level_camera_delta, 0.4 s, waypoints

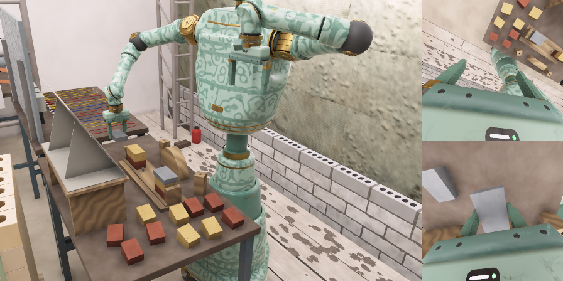R -427 685 1573, -1 100 0, 82 1 57, 58. L 118 296 1080, 0 100 0, -75 0 67, 110. Base. Camera 800, 1 41 91, 100 -2 0

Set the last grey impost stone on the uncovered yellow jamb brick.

R565481429500502499493 L500500500500500500500 B500500500
